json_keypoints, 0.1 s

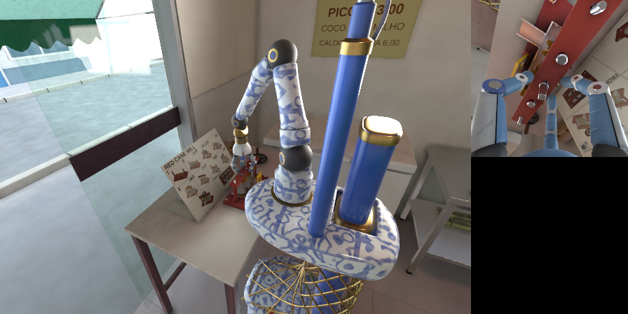R 331 -128 146, -3 -3 -100, 100 0 -3, 45, tips 0 -38 147, 22 17 145, -21 17 145. Base. Camera -73 686 772, 41 -75 -53, -89 -46 -4
{"arm": {"points": [334.2, -124.7, 265.7, 298.4, -127.9, 146.6, 363.8, -127.7, 144.9], "thumb": [0.0, -37.8, 147.1], "index": [21.7, 17.2, 144.7], "middle": [-20.5, 16.8, 144.9]}, "base": [0.0, 0.0, 0.000]}

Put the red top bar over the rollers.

{"arm": {"points": [334.2, -123.8, 272.5, 286.0, -126.9, 153.7, 376.0, -126.6, 151.4], "thumb": [0.0, -46.8, 146.1], "index": [36.7, 22.2, 145.7], "middle": [-36.6, 22.8, 145.9]}, "base": [0.0, 0.1, 0.000]}
